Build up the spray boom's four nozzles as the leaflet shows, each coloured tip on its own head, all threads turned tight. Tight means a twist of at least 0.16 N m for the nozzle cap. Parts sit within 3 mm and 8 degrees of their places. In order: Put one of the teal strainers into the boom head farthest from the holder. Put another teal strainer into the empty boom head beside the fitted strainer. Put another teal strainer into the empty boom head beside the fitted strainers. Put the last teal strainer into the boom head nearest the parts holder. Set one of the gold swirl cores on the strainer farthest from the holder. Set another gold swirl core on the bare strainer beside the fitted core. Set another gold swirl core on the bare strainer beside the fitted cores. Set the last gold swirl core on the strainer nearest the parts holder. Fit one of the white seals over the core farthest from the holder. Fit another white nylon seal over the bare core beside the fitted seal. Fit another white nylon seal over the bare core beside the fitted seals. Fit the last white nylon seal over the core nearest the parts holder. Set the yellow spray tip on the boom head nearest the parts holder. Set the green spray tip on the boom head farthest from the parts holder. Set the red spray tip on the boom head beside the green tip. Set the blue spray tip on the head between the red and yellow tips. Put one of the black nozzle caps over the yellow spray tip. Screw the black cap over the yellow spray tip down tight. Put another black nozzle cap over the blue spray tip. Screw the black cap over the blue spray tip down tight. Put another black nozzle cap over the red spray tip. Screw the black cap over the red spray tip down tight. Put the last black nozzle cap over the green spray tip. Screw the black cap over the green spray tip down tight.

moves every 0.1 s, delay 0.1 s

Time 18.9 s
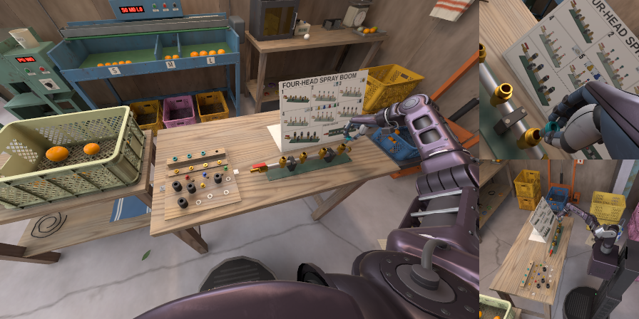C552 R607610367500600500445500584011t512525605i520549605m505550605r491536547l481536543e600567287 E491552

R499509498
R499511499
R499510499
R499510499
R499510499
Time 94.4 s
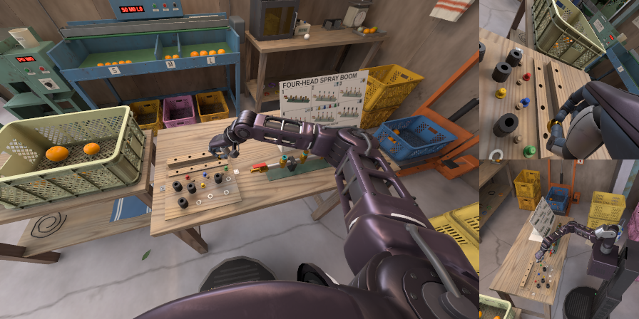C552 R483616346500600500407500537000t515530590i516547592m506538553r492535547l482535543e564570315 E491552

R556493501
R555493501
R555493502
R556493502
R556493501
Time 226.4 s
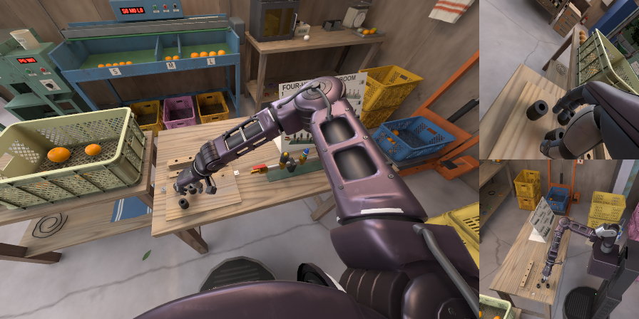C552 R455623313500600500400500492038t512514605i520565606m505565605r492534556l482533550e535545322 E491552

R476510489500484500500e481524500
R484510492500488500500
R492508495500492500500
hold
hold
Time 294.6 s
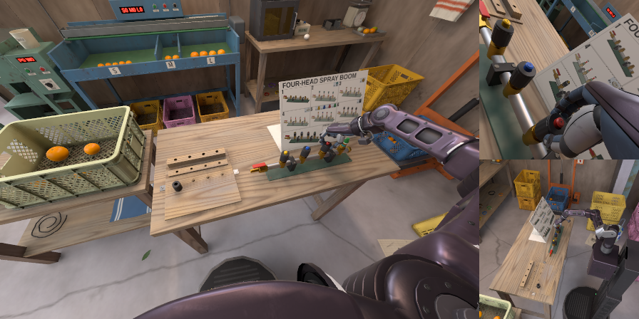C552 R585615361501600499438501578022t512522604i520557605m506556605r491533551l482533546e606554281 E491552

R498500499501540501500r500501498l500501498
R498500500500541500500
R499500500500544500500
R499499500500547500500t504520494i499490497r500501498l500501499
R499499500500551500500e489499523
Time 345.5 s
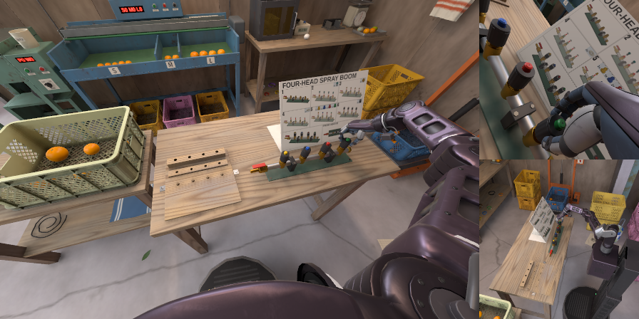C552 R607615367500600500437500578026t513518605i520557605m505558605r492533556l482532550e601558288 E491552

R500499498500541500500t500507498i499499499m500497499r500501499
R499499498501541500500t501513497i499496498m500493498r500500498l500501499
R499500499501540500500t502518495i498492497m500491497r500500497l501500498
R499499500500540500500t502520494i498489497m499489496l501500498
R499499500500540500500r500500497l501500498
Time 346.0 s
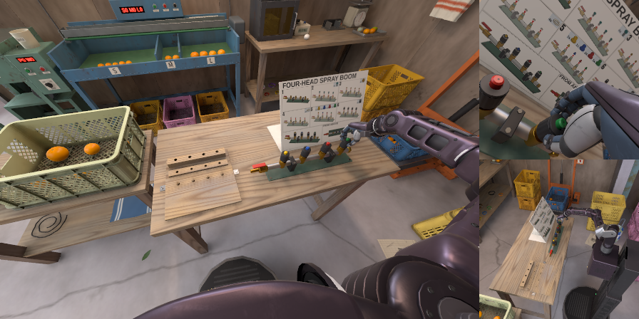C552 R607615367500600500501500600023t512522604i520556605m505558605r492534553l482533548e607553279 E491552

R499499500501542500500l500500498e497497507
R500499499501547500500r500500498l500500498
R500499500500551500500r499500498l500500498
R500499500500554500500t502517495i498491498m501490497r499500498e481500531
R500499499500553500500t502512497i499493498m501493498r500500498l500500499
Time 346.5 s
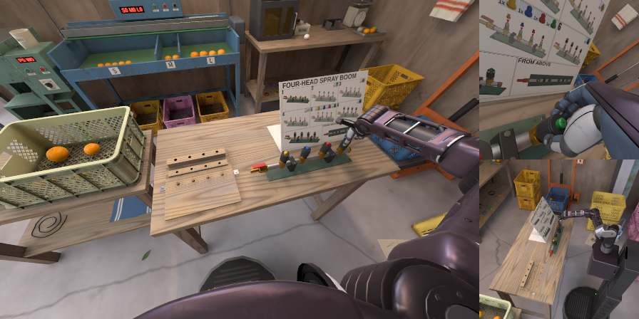C552 R607616367500600500574500567022t512522604i520556605m504557605r492533550l482533545e602553288 E491552

R499499499500540500500t501505499i500497499m500497499r501500500
R499499498500521500500t500500499i500501500m499501500r500500501l500500501e488497516
R499498498500492500500t500498500i500503500m499503500
R499499498500465500500t500496500i500505500m499504500r500500501
R500499498500450500500i500504500m500504500
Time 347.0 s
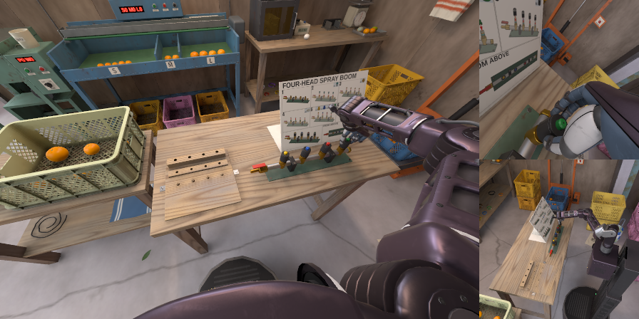C552 R607616367499600500592500539027t512520604i521559605m504560605r492533550l482533546e600552291 E491552

R500499499501446500500t500497500m500502500r500500501
R499499499501448500500m501501500r500500502l500500501
R498499499501452500500l500500503
R498499500501455500500t501505500i499496500m501495500r499501504l500500504
R500498500501459500500
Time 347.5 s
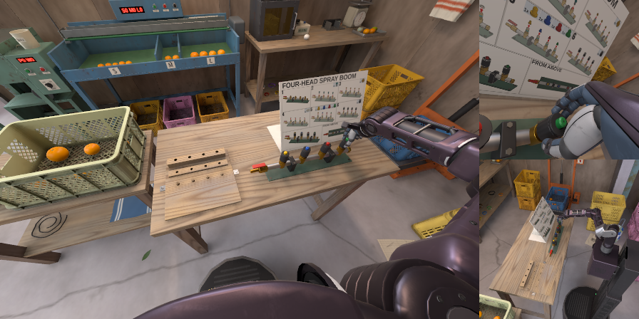C552 R606616366500600499526501597033t512517604i521562605m505563605r492533552l482533548e607553279 E491552

R500498500501462500500i500496500m500495500
R499498500501471500500t500504500i500496500m500501500r500500501
R498499500501485500500t499503499i500498499m500498499
Rt500512497i499495499m500494498r500500498l500500498
Rt501519494i499492498m500491497l501500498
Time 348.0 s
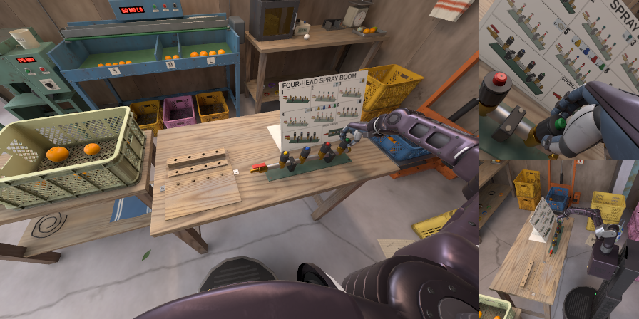C552 R607616367499600500478500598026t513520604i520558605m505558605r491534555l482533550e606554281 E491552

Rt501518495i499493498r500500497
R499499499500508499500t500514497i499495499m500495499l501501498
R499499499500522499500m500494498r500500498
R499499499500532500500r500500498l500500498
R499499499500537501500r500500498l500500498
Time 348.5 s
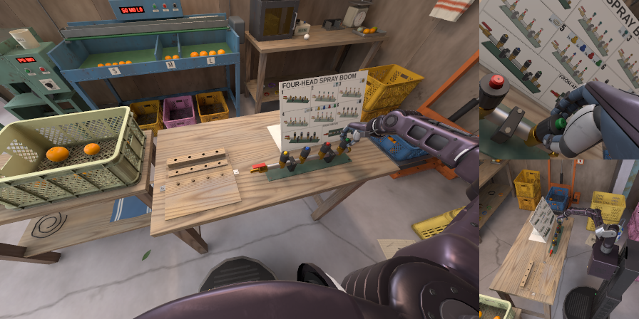C552 R607616367500600500492500600024t513521604i520557605m506558605r492534552l482534547e607553279 E491552

R499499500500541501500
R499499500500545500500t502513496i499493498m499492497r500500498l500500498e494496514
R499499500500548500500i499494498r500501498
R500499500500551500500t502514496i499493498l500501498
R500499499500552500500r500501499e479499533
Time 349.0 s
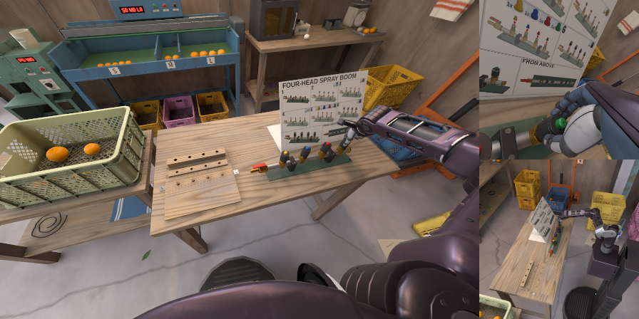C552 R606615367499600500569501573023t513522604i520557605m505558605r492534549l482534544e603552287 E491552

R499499499500545499500t501508498i499496499m500496499
R499499499500529499500t500501500i500499500m500499500l500499501
R499499498500515500500t500498500i500502500m500502500r500499501l500499501e491497512
R499499498500506500500t500497500i500504500m500504500
Rt500497500i500504500m500504500
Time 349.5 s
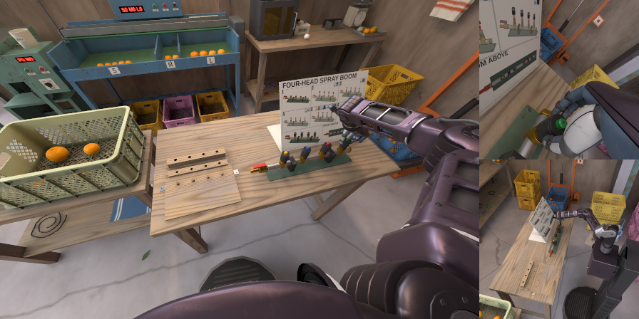C552 R607615367500600500597500525026t513520604i520559605m505559605r492535548l482534544e596551296 E491552

Rm500502500
Rt500498500i500501500m500501500r500500502l501499502
R499499499500491500500t500498500
R499499499500471500500r500501504l501500504
R500499499501454500500r500500503l500500503
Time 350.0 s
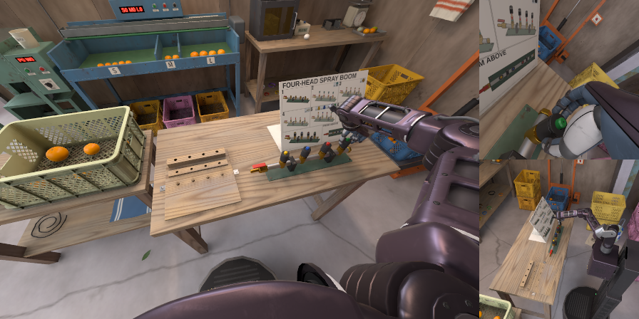C552 R607616367500600500596500528033t512517604i520562605m505562605r492534550l482533546e596551295 E491552

R500499498501446500500i500501500r500500504
R499499498500446500500r500500502l500500502
R499499499500451500500r500500502
R499499500501455500500
R499499500501459500500
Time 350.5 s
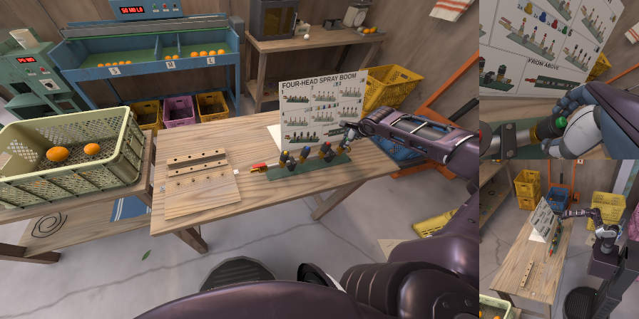C552 R606616367500600499540501592034t512516604i520563605m505562605r492534555l482533549e606552281 E491552

R500499500501462500500
R500498500500463500500t500502500i500498500m500498500
R499499500500461500500t500505500i500496500m500495500
R498499500500458500500i500496500
R498499499501462500500t500504500i500496500m500495500
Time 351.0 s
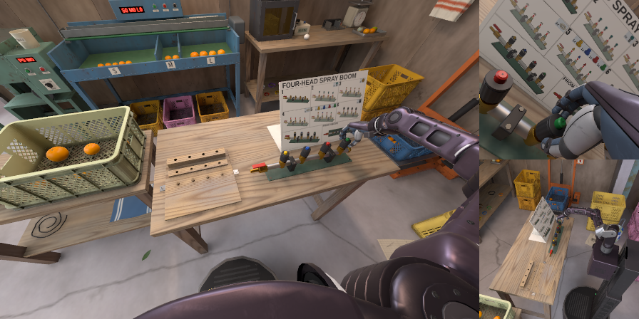C552 R607615367500600499471501596030t512518604i520561605m505560605r492534556l482533550e605554282 E491552

R498499499501480500500t500504500i500496500m500495500
R498499499501503500500t500499500i500496500m501500500
R499499498500524499500t500501500i499500500m500499500
R500500498500536500500t501510497i499498499m500496498r500500499
R499499498500539500500t501518495i499493498m500491497r500500497l500500498
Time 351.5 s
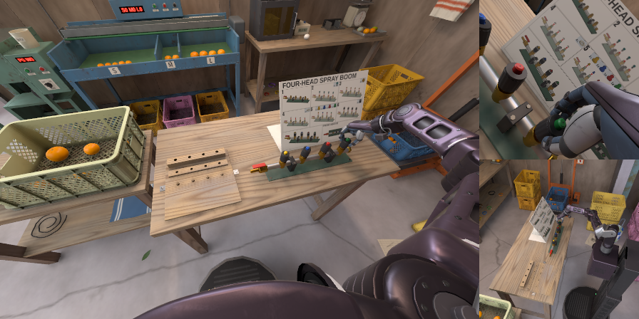C552 R607615367500600500461500592026t513519605i520558605m505558606r492534556l482533550e605555282 E491552

R499499499500539500500t502521494i499489497m500489496l501500498
R498499499500539501500m500488496
R498499499501539501500t502519494r500500498l501501498e500495502
R499499500501542500500r500500498l500500498
R499499500500545499500r500500498l500500498
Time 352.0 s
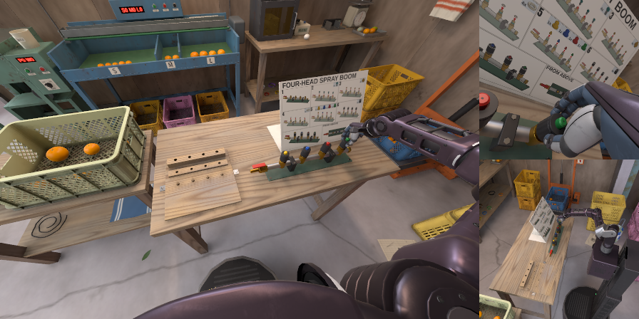C552 R606616366499600500522500597022t512522604i521557605m506557605r492534552l483533547e607552279 E491552

R500499500500547500500
R500499499500547500500t507519494r500500498l500500498e485498526
R500499499500544500500t510519494m498487495r500500498
R500498498500535500500t512519495i498492498r500500498l500501498
R499498499500523500500t514520494m499489495r500501498
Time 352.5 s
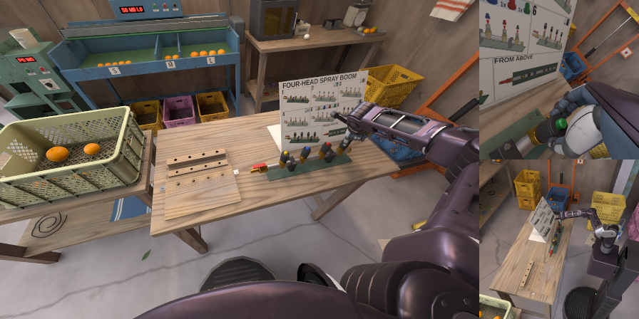C552 R607616367500600500586500552021t506522603i521555605m506557605r492534549l482533544e600551290 E491552

R499499498500511500500
R499499498500504500500
Rt515520494m499488495r499501499l500501499
hold
R499499498500500500500t510513497i498494498m499492497
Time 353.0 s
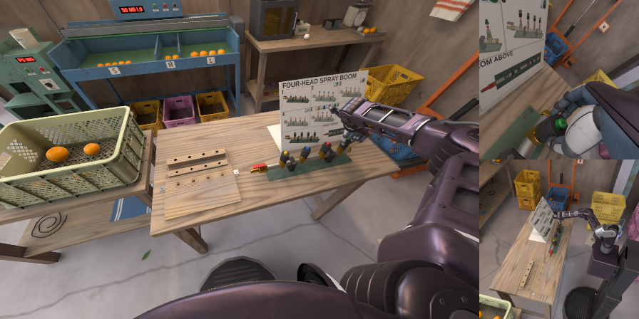C552 R607616367500600501594500533021t507522604i521555605m506557605r492535547l482534543e597552294 E491552

R499499499500499500500t501503500i499499500m500498500r501500500l500499501
R500499499500498500500t498499500i500501500m501501500r501499501
R500499498500497500500t499497500i500504500m501503500
R499499498500491500500t500494500i500506500m500506500
R499499499500475500500t503494500i499506500m500505500r500499503l501499502
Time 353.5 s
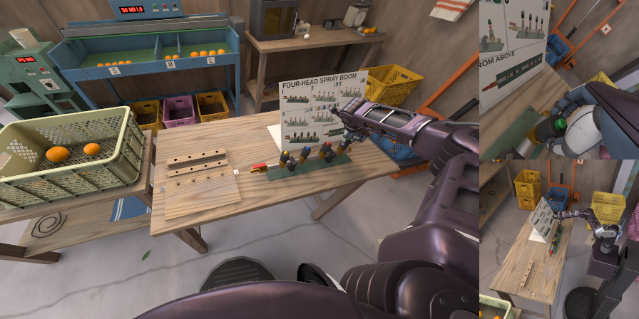C552 R607616367500600500593500536026t507520604i522558605m506559606r492534548l482534543e598552293 E491552

R499499499500461500500t504497500m499502499l501499504
R499499499501454500500t504499500i499501500r499500506
R499499499501453500500r499501504
R499499499500454500500l500500501e510498482
R499499499500455500500t501505500i499495500m500496500r500500502l500500503
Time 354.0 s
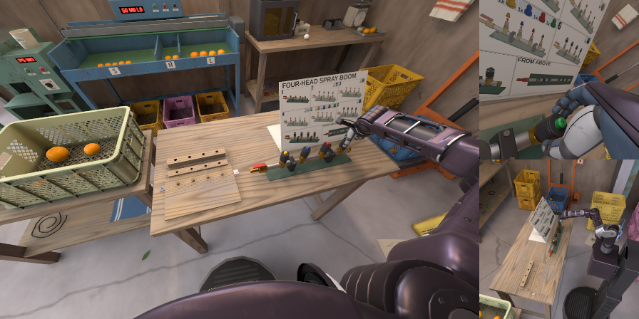C552 R607616367500600500553500585035t511515604i520563605m505563605r492534553l482533547e605552282 E491552

R499499500501459500500
R500499500501462500500i500495500m500496500
R500498500501471500500t500504500i500495500m500496500
R498499500501488500500i501500500m500496500
R498499499500508500500t500499500i500499500m500501500
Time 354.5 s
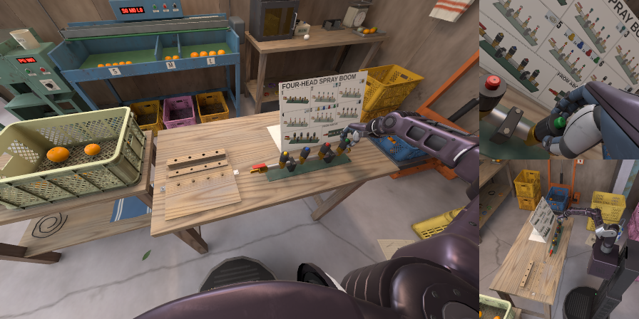C552 R607617367500600500487500599026t513520604i520558605m505558605r492534555l482533550e606554280 E491552

R498499498500524500500t500507498i499496499m500499499l500500499
R498499499500534500500t501514496i499492498m500495498r500500497l500500498
R498499499500539500500t502515496i499492498m500493498l501500498
R499499500500544500500i499492498m500492498l501500498e495496511
R500499500501542500500t507515496i498490497m500490497r500500498l501500498
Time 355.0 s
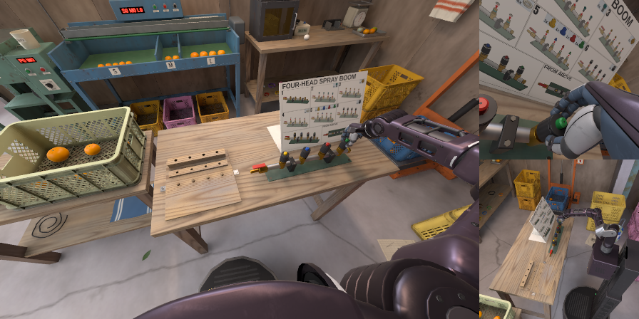C552 R606617366499600500527500596023t509522603i521557605m505558605r492534553l482533549e607553280 E491552

R499498500501532499500t509517495i498490497m499489496r500500498
R499498500500521500500t511519495r500500498l500500498
R500499499500510500500t512519495r500500498l500500498
Rr500500498
Rt514519494r500500498l500501498
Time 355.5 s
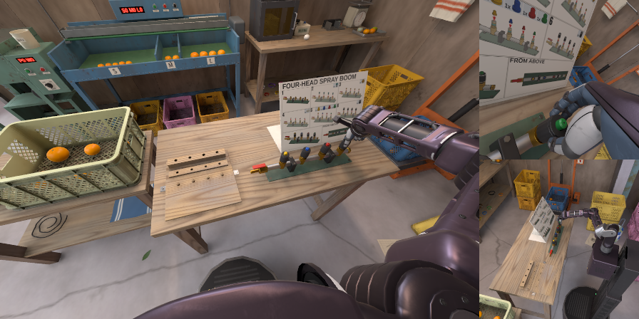C552 R607617367500600501569500572021t506522603i521555605m505557605r492534550l482533546e604552285 E491552

hold
R500498499500500500500t508511498i498495499m500495498
R500499499500498500500t500501500i500499500m500499500r500500501l500499501
R500499499500497500500t499498500i500502500m500502500
R500499499500496500500t500496500i500504500m500504500
R499496499500496500500t502493500i500508500m500508500r500500501l500500501
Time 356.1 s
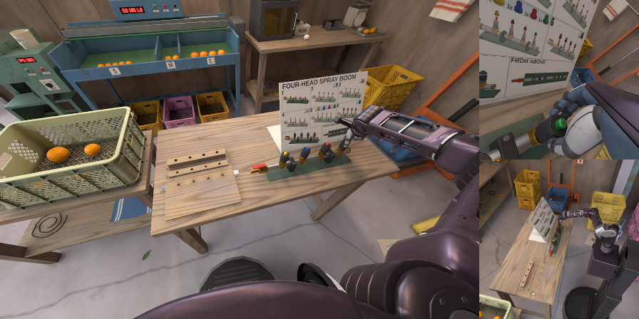C552 R607617367500600501567500574024t506521604i522556605m505558605r492533549l482533545e604552285 E491552

R498490499t505493500i499507500m500505500r500500503l500500502
R498481499t505491500i499510500m500508500r500500503l500500503
R500471498500499500500t504488501i499512500m500511500
R504465493500497500500i499510500r500500502l500500502
R511464485500494500500
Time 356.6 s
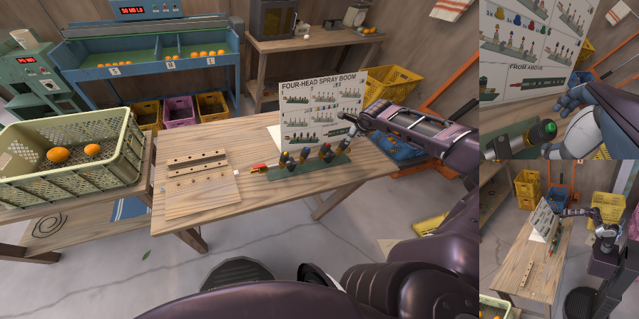C552 R607607366500600501563500577052t511507604i521572605m505572605r492533553l482533548e606550281 E491552

R518469478500492500500t501498500r500500502l501500501
R521479475500493500500l501500501
R519488477500494500500
R513494483500496500500l500500501
R508496490500498500500
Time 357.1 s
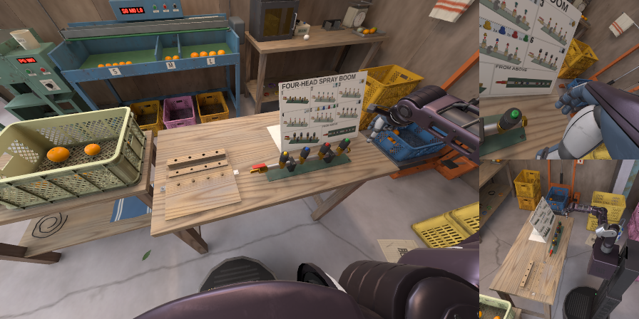C552 R616596357500600501554500584059t512503605i520575605m505575605r492533555l482533549e611550269 E491552

Rr500500501
hold
hold
hold
hold
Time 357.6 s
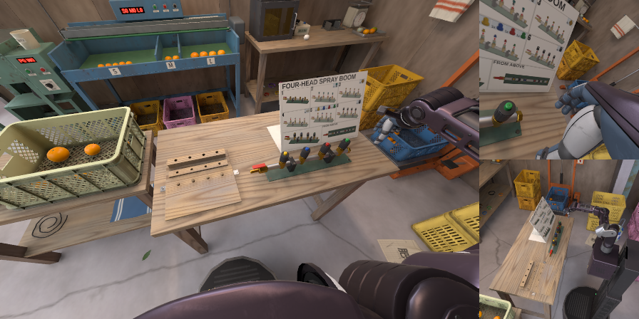C552 R618595354499600501553500585059t512503605i520575605m505575605r492533556l482533550e612550266 E491552

hold
hold
hold
hold
hold
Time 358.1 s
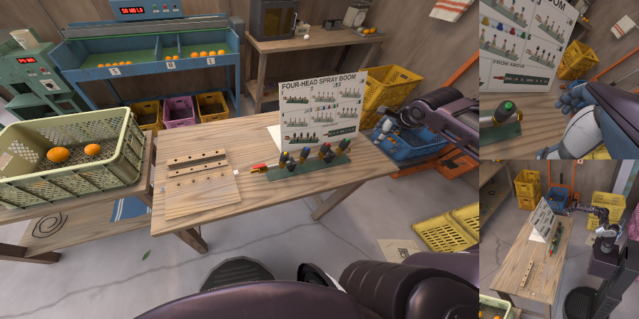C552 R618595354499600501553500585059t512503605i520575605m505575605r492533556l482533550e612550266 E491552

done
